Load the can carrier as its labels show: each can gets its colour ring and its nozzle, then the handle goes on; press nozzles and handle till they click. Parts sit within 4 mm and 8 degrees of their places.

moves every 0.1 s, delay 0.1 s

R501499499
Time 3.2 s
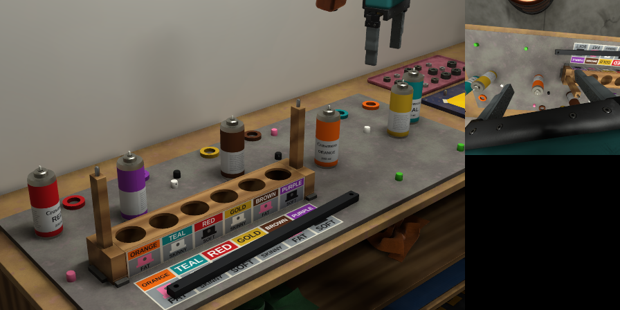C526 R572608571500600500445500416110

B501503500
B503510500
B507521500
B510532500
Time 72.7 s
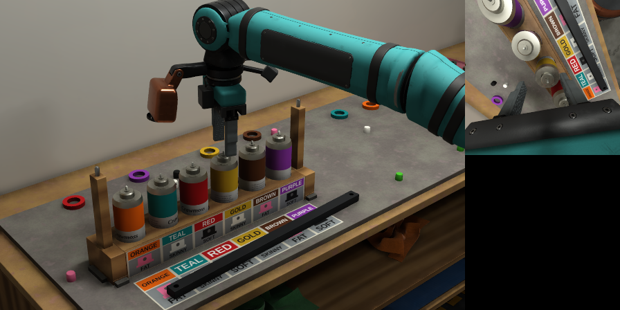C526 R496641546500600500533500406061

R511501563
R512511567500500500503
R512517567
R512521566501500500503
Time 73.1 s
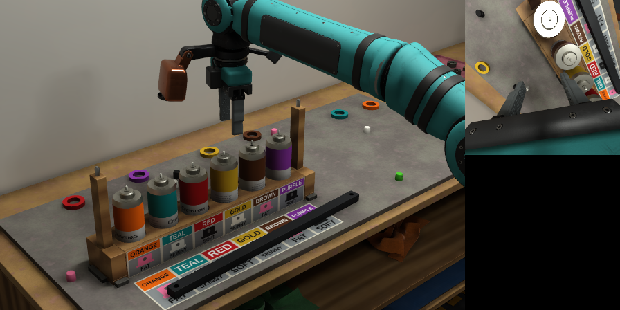C526 R499643568500600499533499406064

R511523566
R512524565
R512523565
R512523565
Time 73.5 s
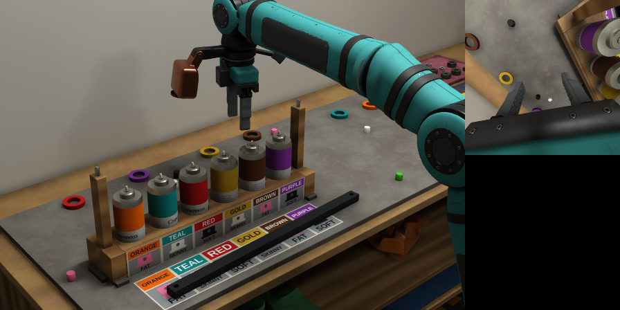C526 R503651591500600500533500406066

R511523565
R511523565
R511524565
R511524564
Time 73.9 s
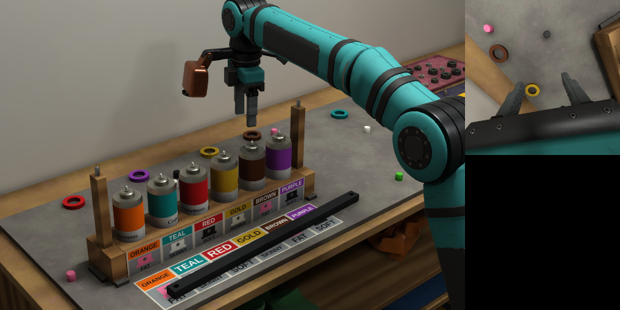C526 R507660614500600500533500406066

R511526563
R509525554
R507522541
R505515525
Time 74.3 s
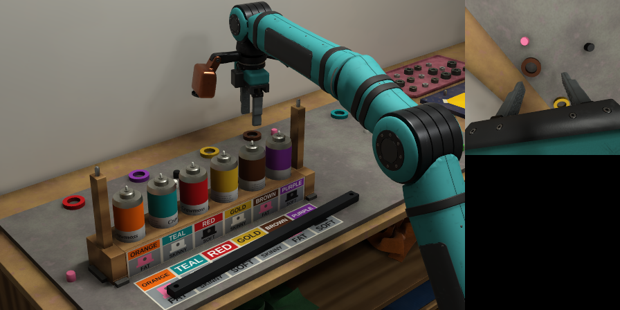C526 R510669634500600500533500406066

R503507511
hold
hold
hold
R500499499
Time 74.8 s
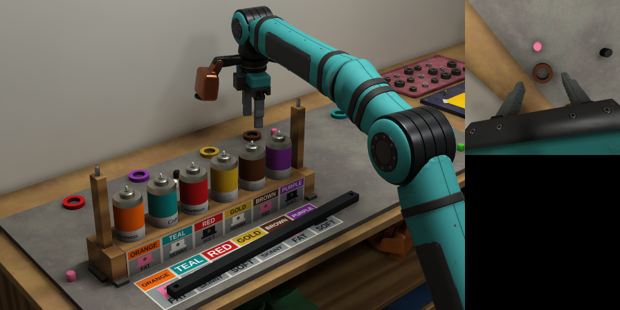C526 R511671637500600500533500406066

hold
hold
R499498498
hold
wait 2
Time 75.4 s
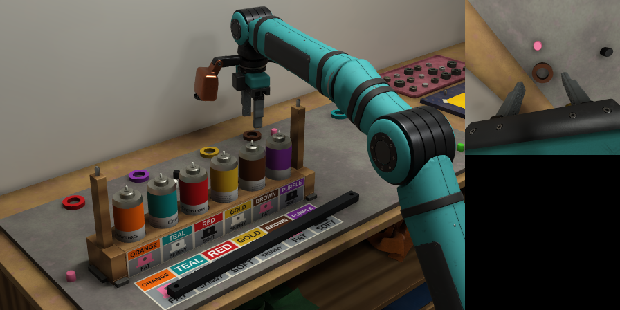C526 R510671637500600500533500406066

hold
R501509499
R501519499
R501524499
R500520499
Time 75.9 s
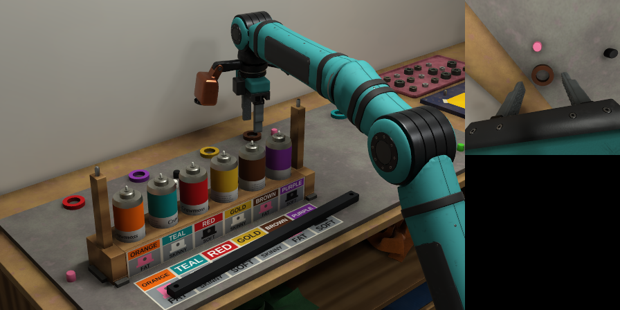C526 R510676637500600500533500406066

R500515498
R500511498
hold
R501502499
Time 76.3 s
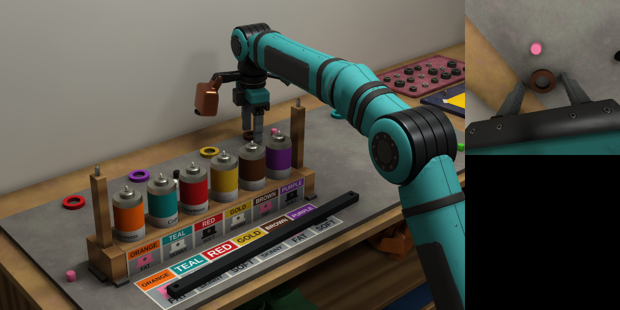C526 R510681637500600500533500406066

hold
R501499499500500500460
R500498498500500500460
R500498498500500500460
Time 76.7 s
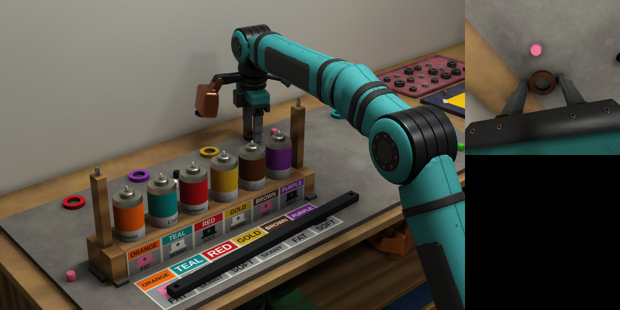C526 R511682637500600500533500406044

R500498498500500500490
R500498499500500500490
R500498499500500500490
hold
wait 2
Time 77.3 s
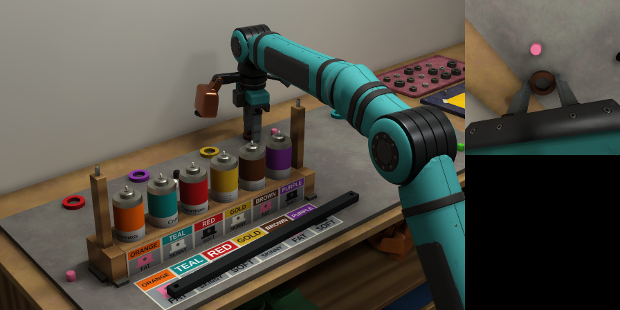C526 R510681637500600500533500406043

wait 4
R501498498
hold
hold
hold
R500498499
hold
R500492499
R500482499
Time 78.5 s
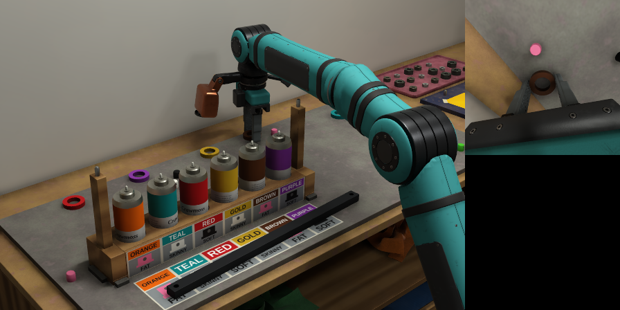C526 R511681637500600500533500406043

R500466499
R501450498
R501438496
R501432492
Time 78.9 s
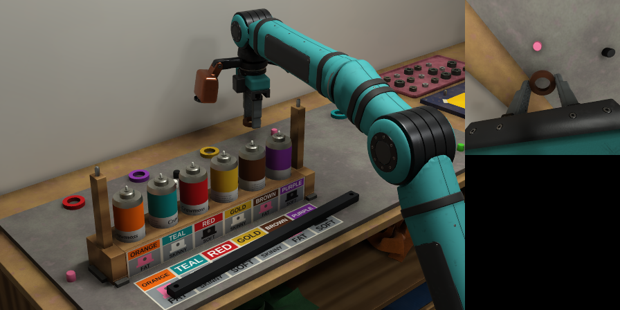C526 R511667636500600500533500406043

R500433483500501500500
R499437471500502500500
R499446457500503500500
R499457445500503500500
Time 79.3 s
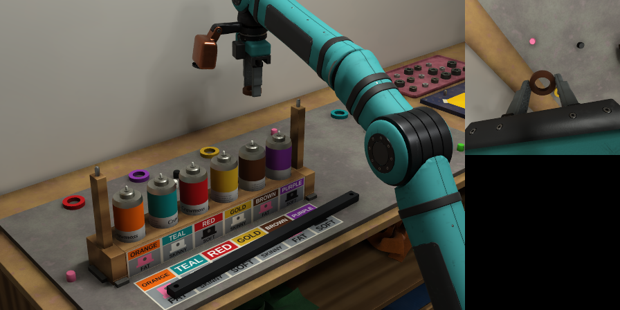C526 R510646629500600500531500405043

R499470437500503500500
R499482432500504500500
R499490429500504500500
R499496428500504500500
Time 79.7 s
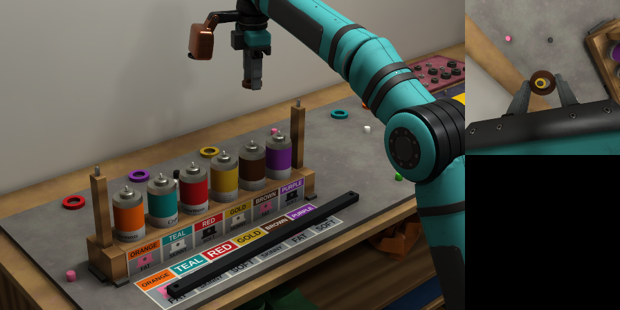C526 R510638607500600500527500404043

R499498428500504500500
R499500429500504500500
R499500429499504500500
R499500428499504500500
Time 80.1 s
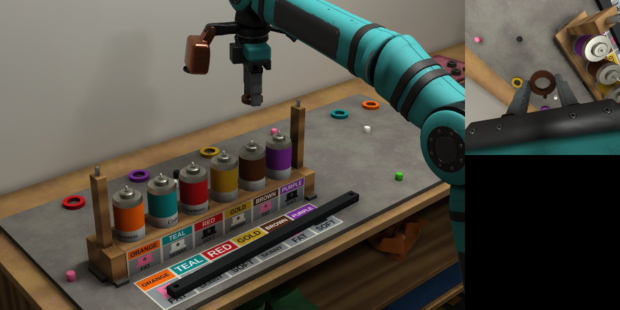C526 R509638583500600501522501403043

R499500428499504500500
R499499429500504501500
R499499438500504501500
R499499450
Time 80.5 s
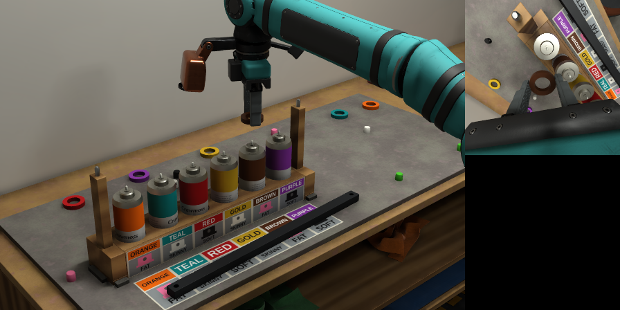C526 R509639559500600501518501402043

R500500468
R500500483
hold
R500498498500501500500
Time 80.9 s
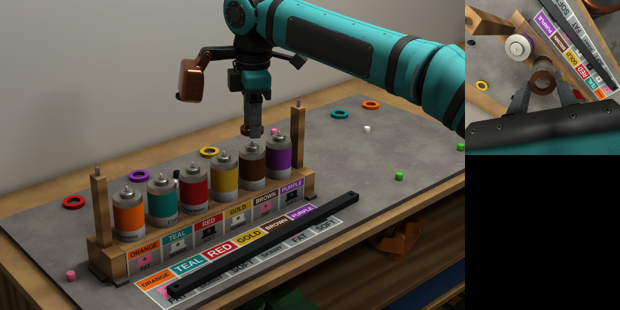C526 R508639551500600500516500401043

hold
hold
hold
R501507499
R501515499
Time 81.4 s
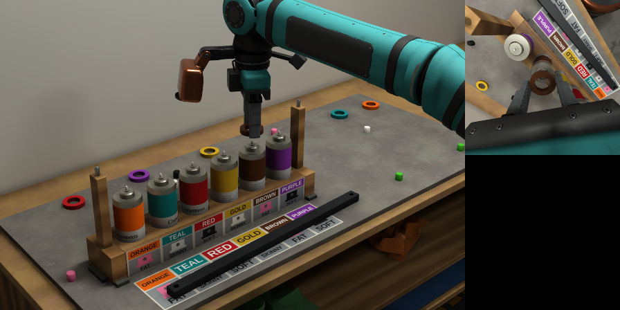C526 R508639551500600500516500401043

R501520499
R501519499
R501515499
R501512499
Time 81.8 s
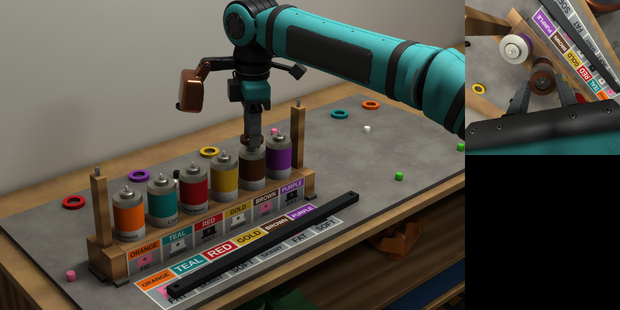C526 R508645551500600500516500401043

R501507499
hold
hold
hold
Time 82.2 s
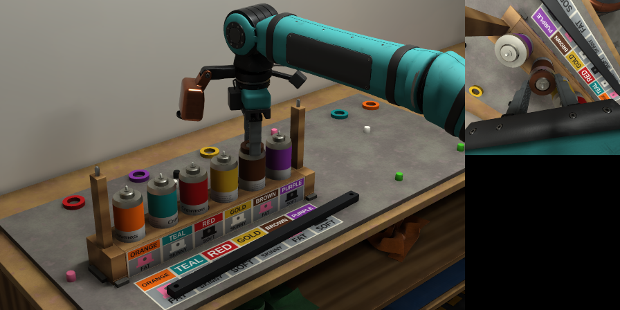C526 R508648551500600500516500401043

R500499499500500500513
hold
hold
hold
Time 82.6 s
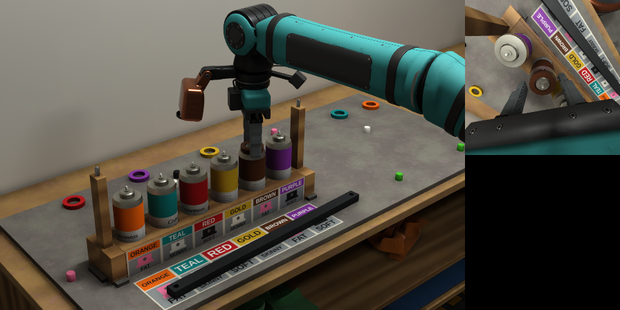C526 R508648551500600500516500401056

R501497499
R501489499
R501480501
R503472512
R505472525
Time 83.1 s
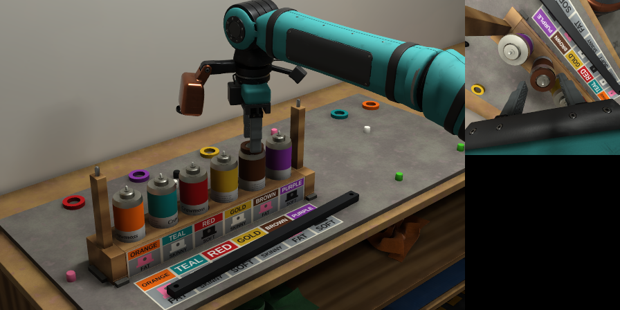C526 R509643552500600500516500401056

R508480543500501500500
R511491555500502500500
R514502562500503500500
R517509564500503500503
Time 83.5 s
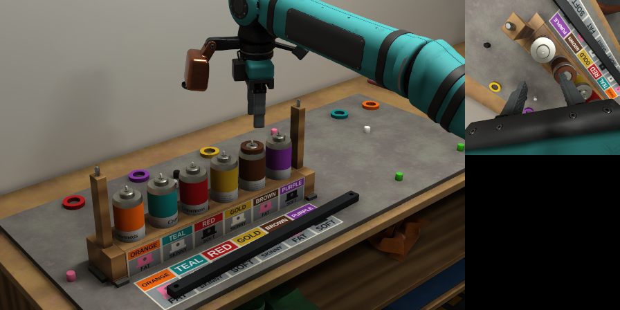C526 R512639569500600500514500401056

R519513563
R520516562501502500504
R521517561501503499500
R522517560501503499503
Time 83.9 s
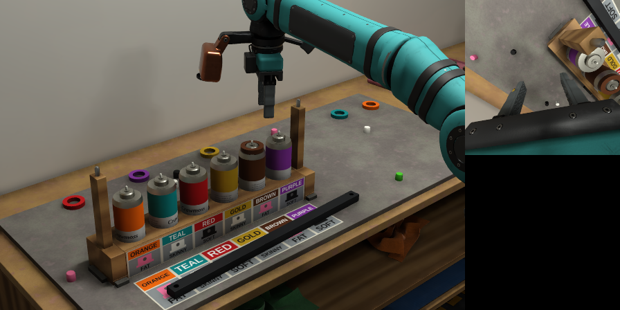C526 R518644591500600500511500401062

R524517559
R526517559501502500500
R528517558501503500500
R530518557501503500503
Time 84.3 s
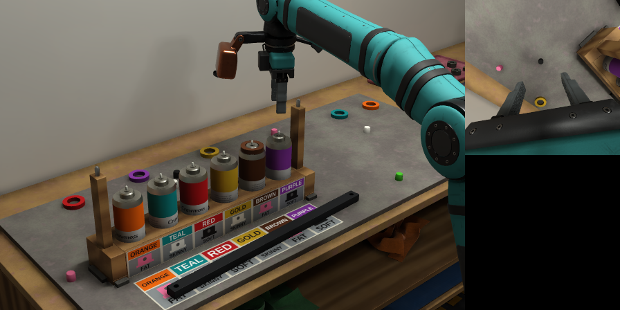C526 R527651612500600500508500400065

R531518556500503500500
R533517556
R534517555500502500500
R536517554501502500500
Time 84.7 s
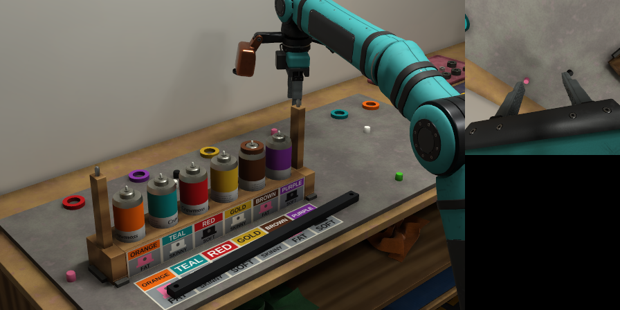C526 R537657631500600499505499400068

R537517552501503500500
R539517551501503499500
R541517550
R542517549500502499500
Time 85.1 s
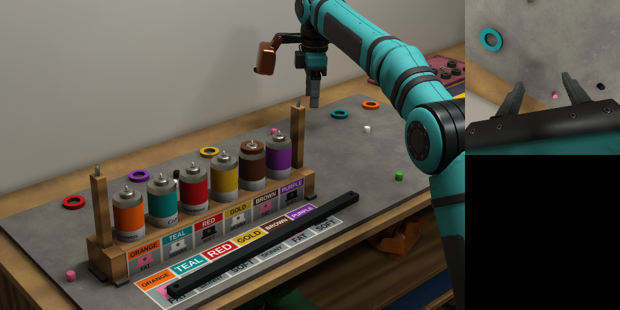C526 R550663649500600500502500400068

R543517547500502500500
R541516544501503500500
R535513536501502500500
R527508526
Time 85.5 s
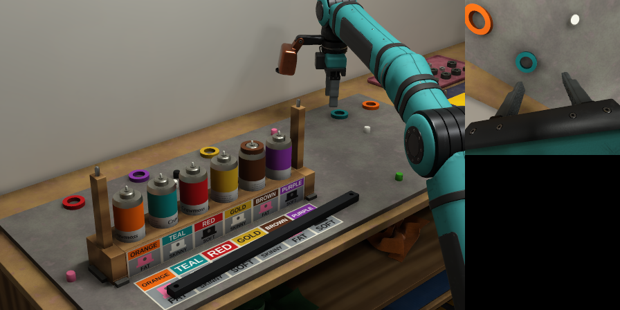C526 R564669665500600500499500400068

R515504514
hold
R502499500
hold
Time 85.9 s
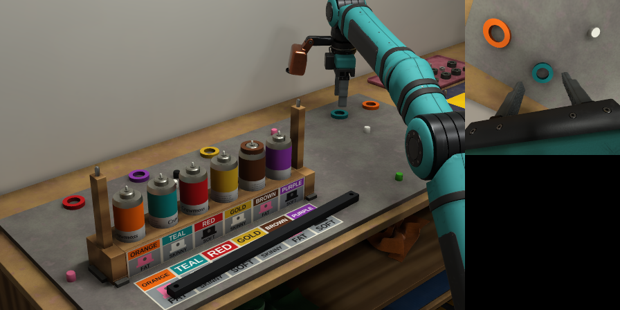C526 R568671669500600500499500400068

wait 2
R500509498
R500519498
R500524498
R500520499
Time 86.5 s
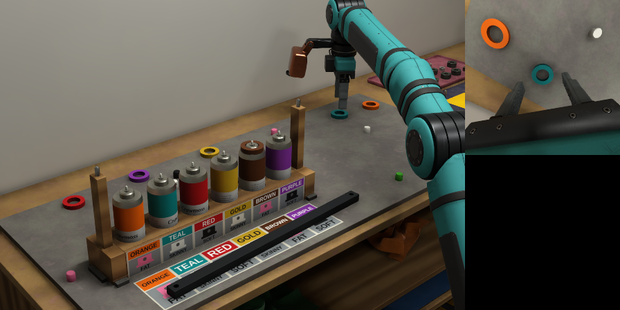C526 R568675669500600500499500400068

R500515499
R500511498
R500506498
hold
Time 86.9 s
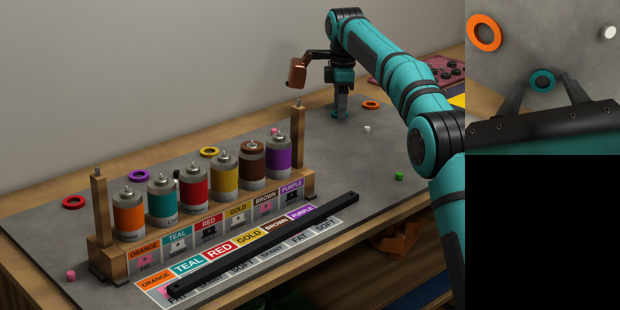C526 R568681669500600500499500400068

hold
R501498499500500500460
R501498499500500500460
R501498499500500500460
